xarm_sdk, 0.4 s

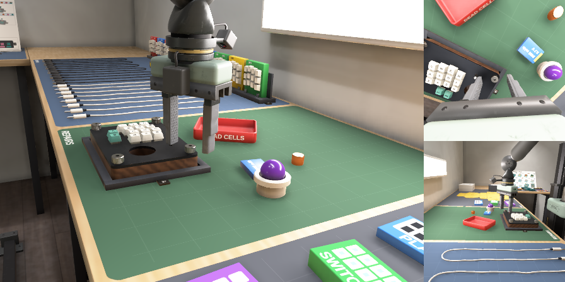R 172 -451 48, 0 0 -100, -84 -55 0, 56. Base. Camera -315 -247 235, 84 -42 -34, -43 -90 3
arm.set_servo_cartesian([171.8, -450.8, 48.3, -180.0, 0.0, -56.7])
arm.set_gripper_position(430)
base.move(0.0, 0.0, 0.0)

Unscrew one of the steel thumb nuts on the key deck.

arm.set_servo_cartesian([171.9, -450.8, 42.3, -179.9, -0.1, -56.4])
base.move(-0.1, 0.0, 0.0)
